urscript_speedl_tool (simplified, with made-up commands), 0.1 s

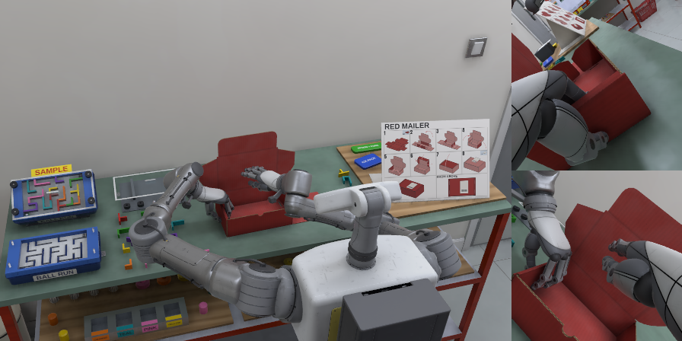R 31 1130 1463, -19 94 27, -55 -33 77, 37, tips 30 104 101, 28 152 108, 5 163 113, -19 156 106. L -106 1247 1489, 17 98 4, -95 18 -27, 3, tips 18 -44 131, 26 -63 135, 6 -63 134, -11 -63 131. Base. Camera 1274, 1 57 82, 100 -1 0

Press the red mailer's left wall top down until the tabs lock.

right: speedl(in_tool([0.000, 0.000, 0.000, 0.00, 0.00, 0.00]), a=5)
right: rq_move(255)
right: set_thumb([-0.020, -0.193, -0.060])
right: set_index([-0.008, -0.356, 0.028])
right: set_middle([0.018, -0.479, -0.200])
right: set_ring([0.041, -0.538, -0.051])
left: speedl(in_tool([0.000, 0.000, 0.000, 0.00, 0.00, 0.00]), a=5)
left: rq_move(255)
left: set_thumb([0.000, 0.000, 0.000])
left: set_index([0.000, 0.000, 0.000])
left: set_middle([0.000, 0.000, 0.000])
left: set_ring([0.000, 0.000, 0.000])
set_base([0.000, 0.000, 0.00])
